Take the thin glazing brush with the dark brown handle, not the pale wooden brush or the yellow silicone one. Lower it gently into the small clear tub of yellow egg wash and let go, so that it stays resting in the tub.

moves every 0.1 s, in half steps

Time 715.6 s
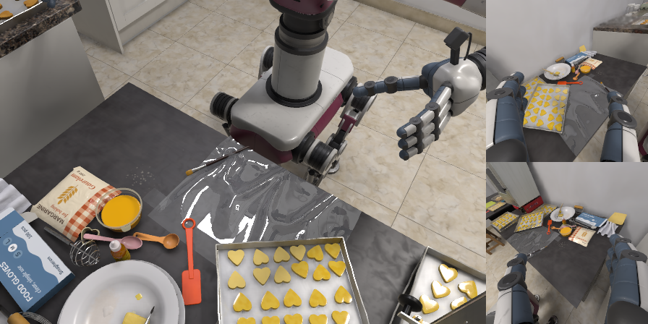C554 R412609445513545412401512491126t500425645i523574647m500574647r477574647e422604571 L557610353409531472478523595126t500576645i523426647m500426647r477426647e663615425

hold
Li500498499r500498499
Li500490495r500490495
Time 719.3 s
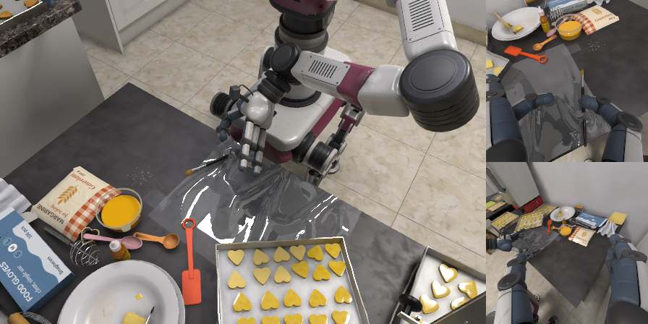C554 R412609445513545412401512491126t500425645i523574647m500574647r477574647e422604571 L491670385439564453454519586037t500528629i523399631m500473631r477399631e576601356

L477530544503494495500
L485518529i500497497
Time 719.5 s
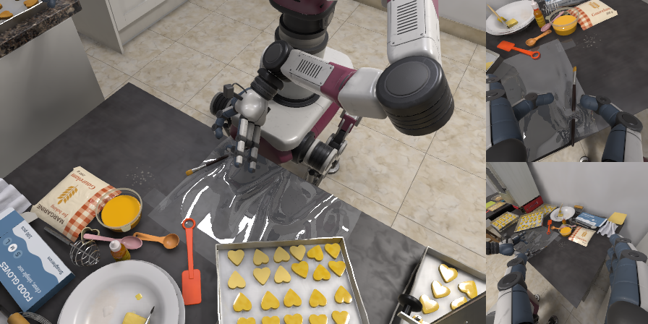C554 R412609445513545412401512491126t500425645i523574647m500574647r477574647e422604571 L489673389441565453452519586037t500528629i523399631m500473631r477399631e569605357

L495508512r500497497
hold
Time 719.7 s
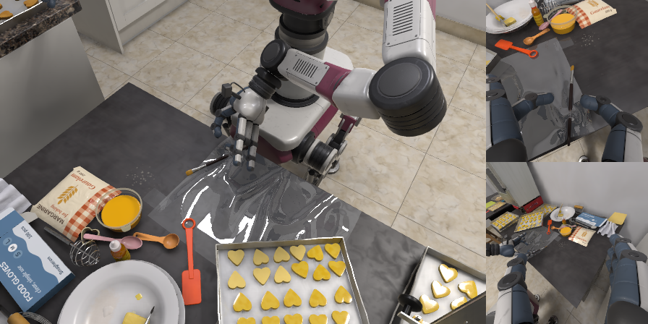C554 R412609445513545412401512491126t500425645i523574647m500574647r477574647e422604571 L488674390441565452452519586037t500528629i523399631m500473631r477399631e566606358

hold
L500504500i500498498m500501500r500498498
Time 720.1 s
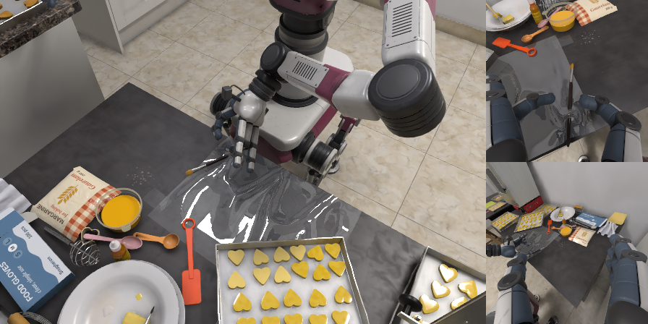C554 R412609445513545412401512491126t500425645i523574647m500574647r477574647e422604571 L488676390442566453452519586030t500525629i523400631m500477631r477400631e566607358

L500546497502502496500t500497499i500500499m500505498r500500499
L502546499502502496500t500498500i500497498m500505500r500497498
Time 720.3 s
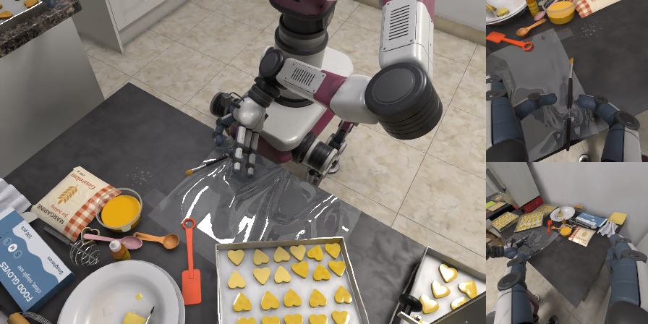C554 R412609445513545412401512491126t500425645i523574647m500574647r477574647e422604571 L488681389442567454453519586028t500525628i523401633m500479629r477401633e566609359

L502536499m500504501
L500526500502500499500t500497500m500504501e504520505
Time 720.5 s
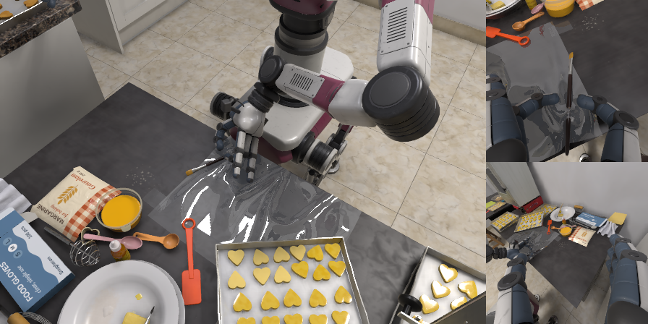C554 R412609445513545412401512491126t500425645i523574647m500574647r477574647e422604571 L489685389443568454453519586024t500523629i523400631m500482630r477400631e565611359

L500520500t500496500m500503500
L502518499t500496500m500502500
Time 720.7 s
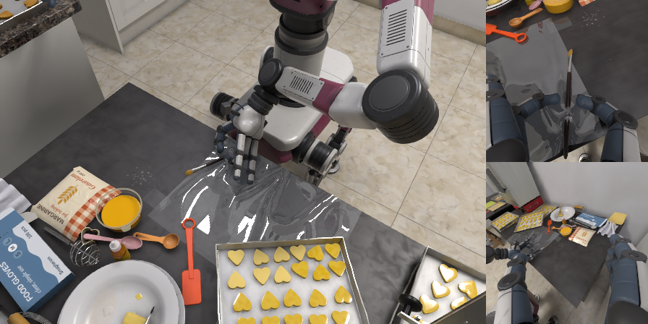C554 R412609445513545412401512491126t500425645i523574647m500574647r477574647e422604571 L489687389443568454453519586020t500521629i523399631m500483630r477399631e566613360

L500512500t500496500
Lt500500499i500499499m500503499r500499499
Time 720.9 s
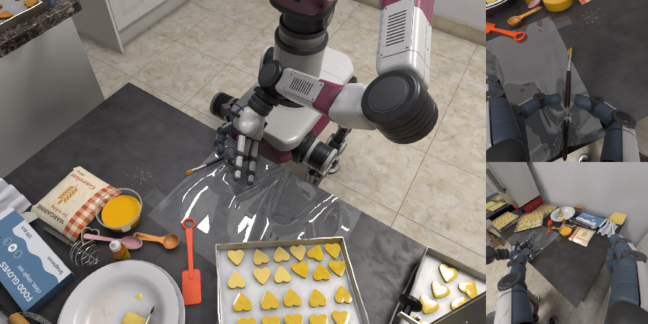C554 R412609445513545412401512491126t500425645i523574647m500574647r477574647e422604571 L488688390443568454453519586018t500519629i523399631m500484630r477399631e566613360

Lt500498499i500501501m500506498r500501501
Lt500496498i500505504m500509496r500505504
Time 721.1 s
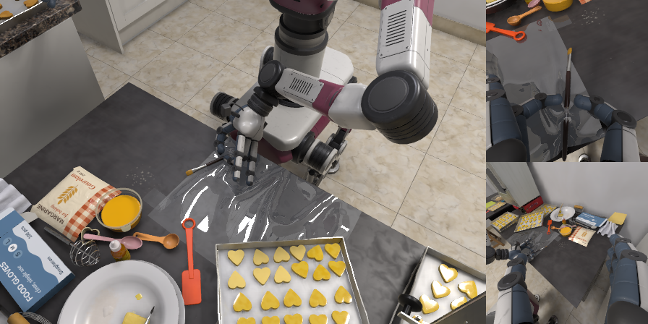C554 R412609445513545412401512491126t500425645i523574647m500574647r477574647e422604571 L488688390443568455453519587014t500519628i523400632m500487629r477400632e566614360

Lt500497499i500507506m500505498r500507506
Lt500496498i500507506m500505498r500507506
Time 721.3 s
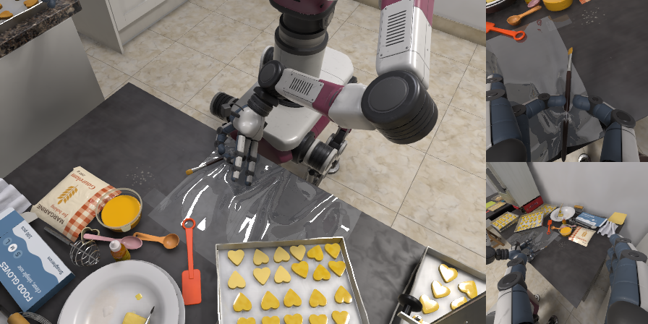C554 R412609445513545412401512491126t500425645i523574647m500574647r477574647e422604571 L488688390443568455453519586009t500517628i523403634m500491628r477403634e566614360

Lt500496499i500506505m500504499r500506505
Lt500496499i500505504m500504499r500505504
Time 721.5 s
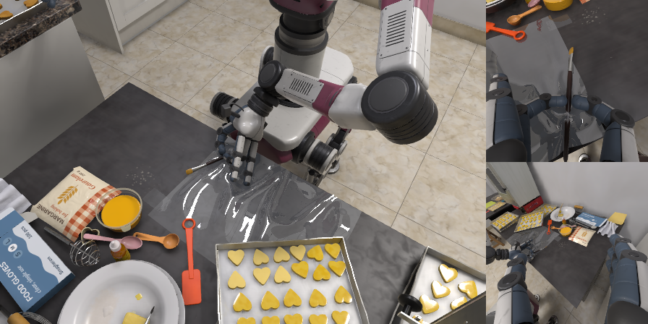C554 R412609445513545412401512491126t500425645i523574647m500574647r477574647e422604571 L489688390443568454453519586004t500515627i523408638m500493627r477408638e566614360

Lt500496500m500504500
Lm500503500r500503502
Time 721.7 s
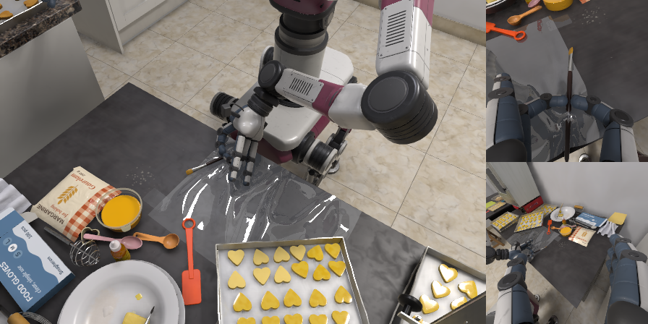C554 R412609445513545412401512491126t500425645i523574647m500574647r477574647e422604571 L489688389443568454453519586003t500514627i523410639m500493627r477409639e566614360

Lt500496499i500501501m500504499
Lt500495498m500505498
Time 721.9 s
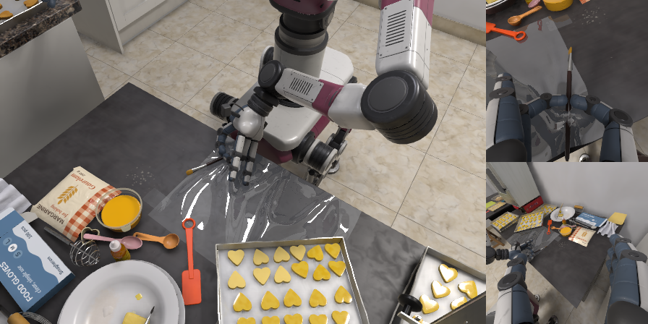C554 R412609445513545412401512491126t500425645i523574647m500574647r477574647e422604571 L489688390443568454453519586003t500514628i523411640m500493628r477410639e566614360

Lm500506498
hold
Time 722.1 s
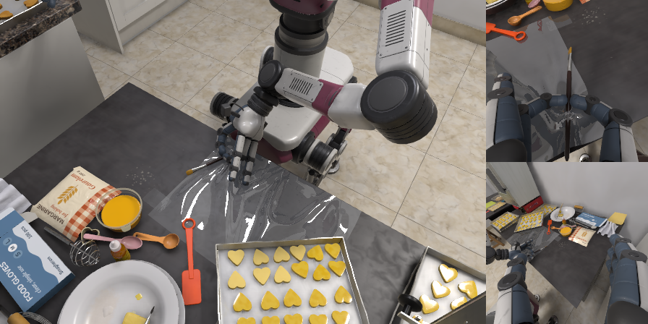C554 R412609445513545412401512491126t500425645i523574647m500574647r477574647e422604571 L489688390443568454454520586003t500514628i523411640m500493629r477411640e566614360

Lt500495498
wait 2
L493496495
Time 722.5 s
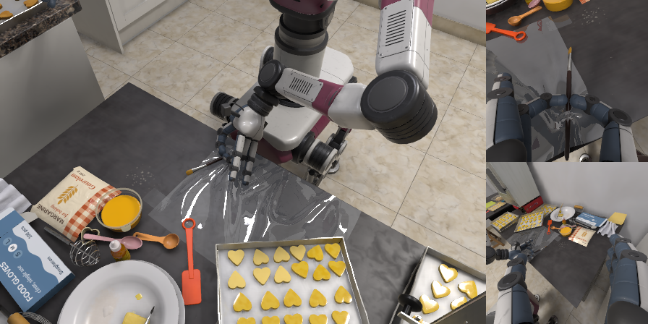C554 R412609445513545412401512491126t500425645i523574647m500574647r477574647e422604571 L489688390443568454454520586003t500513628i523411640m500493629r477411640e566614360

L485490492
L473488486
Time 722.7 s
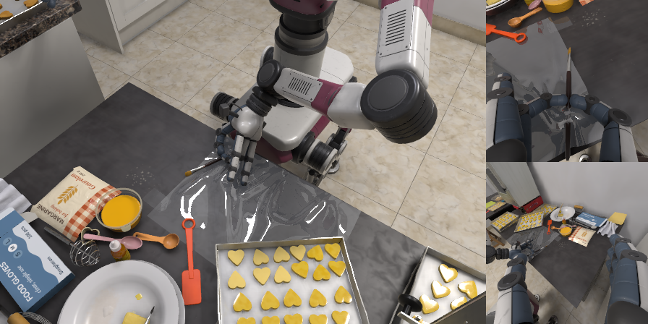C554 R412609445513545412401512491126t500425645i523574647m500574647r477574647e422604571 L487687389443568454453519586002t500513629i523411640m500493629r477412641e565613360

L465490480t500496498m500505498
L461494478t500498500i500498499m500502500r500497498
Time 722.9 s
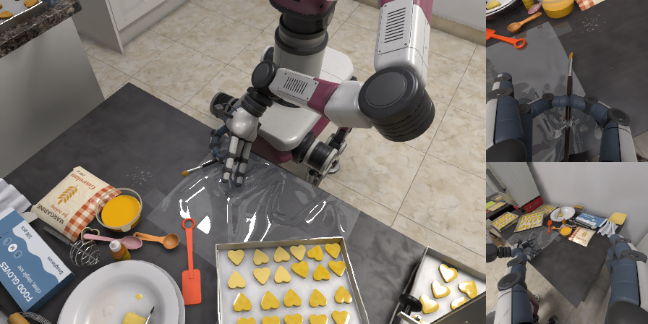C554 R412609445513545412401512491126t500425645i523574647m500574647r477574647e422604571 L484686387443568454453519586000t500511627i523411640m500496628r477413641e564611360

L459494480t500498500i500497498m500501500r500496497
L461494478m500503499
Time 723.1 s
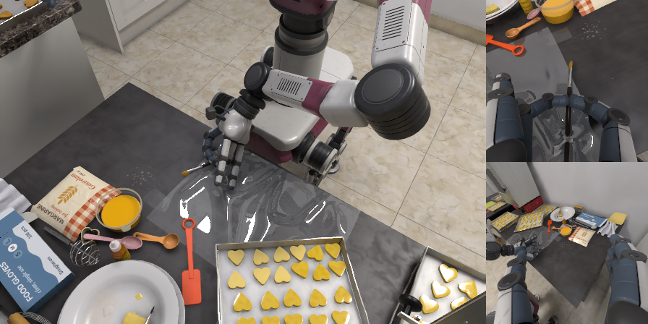C554 R412609445513545412401512491126t500425645i523574647m500574647r477574647e422604571 L479685384443568454453519586000t500511628i523410639m500496629r477412641e561610360

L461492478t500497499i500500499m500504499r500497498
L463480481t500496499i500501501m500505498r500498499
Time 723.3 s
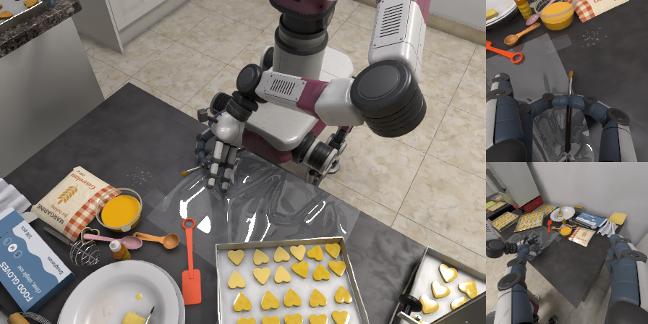C554 R412609445513545412401512491126t500425645i523574647m500574647r477574647e422604571 L475685382443568454453519586000t500511628i523409639m500496629r477412641e559608360

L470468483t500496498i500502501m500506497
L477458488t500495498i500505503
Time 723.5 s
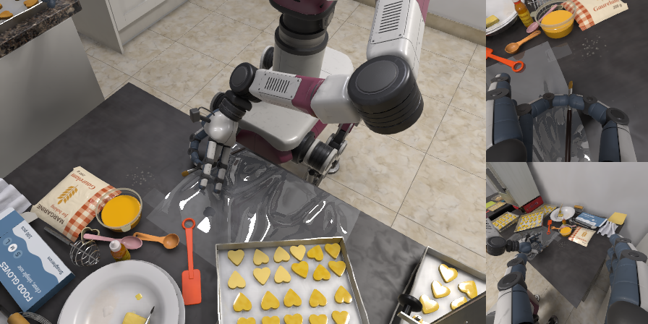C554 R412609445513545412401512491126t500425645i523574647m500574647r477574647e422604571 L472681380443568454453519586000t500510628i523410639m500497629r477411640e558606360

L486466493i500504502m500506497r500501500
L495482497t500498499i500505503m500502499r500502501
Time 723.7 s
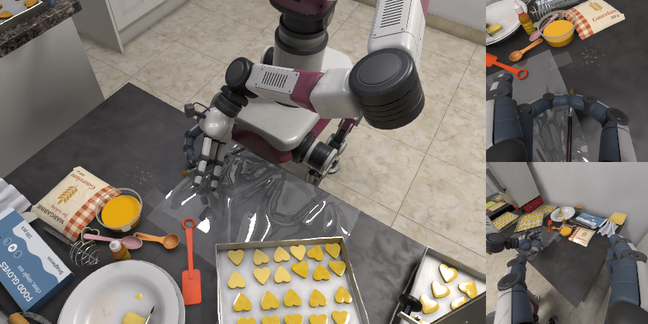C554 R412609445513545412401512491126t500425645i523574647m500574647r477574647e422604571 L470677380443568454453519586000t500510628i523414641m500497629r477411640e557603360

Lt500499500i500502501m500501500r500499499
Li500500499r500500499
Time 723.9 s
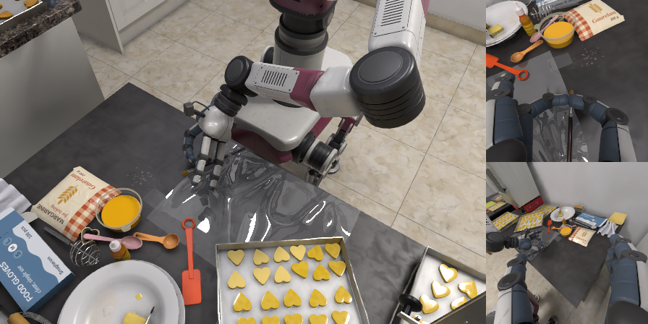C554 R412609445513545412401512491126t500425645i523574647m500574647r477574647e422604571 L470677379443568454453519586000t500510629i523416642m500496630r477412640e557602360

Lt500500499i500497498r500499499
L510502505505500496500t500501499i500494496m500499499r500497498
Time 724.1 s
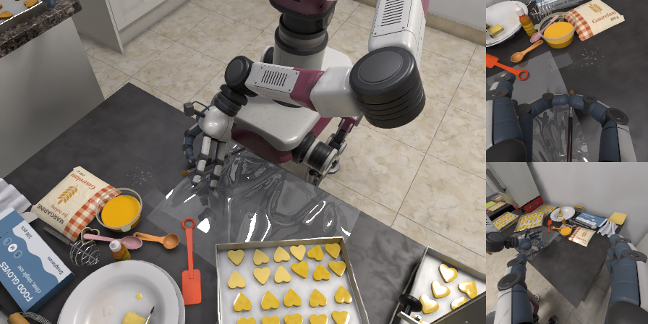C554 R412609445513545412401512491126t500425645i523574647m500574647r477574647e422604571 L470677379443568454453519586000t500510629i523415642m500496630r477412640e558602360

L522504513508498491500t500504500i500489493m500494500r500491494
L535504520513496484500t500507501i500486490m500489501r500488491
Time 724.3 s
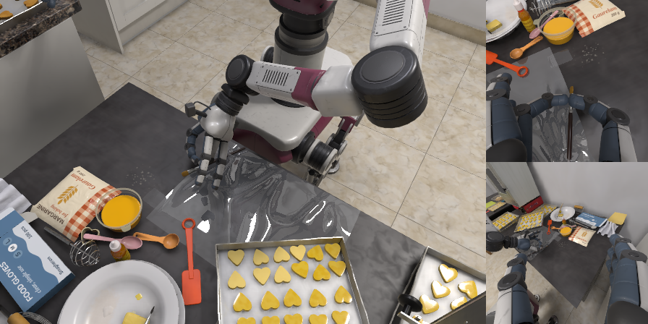C554 R412609445513545412401512491126t500425645i523574647m500574647r477574647e422604571 L471677380444570456454518587000t500511629i523412640m500495630r477410639e558601359

L545506525517496480500t500506500i500488491m500490501r500489491
L550508525519496479500i500492494r500493494
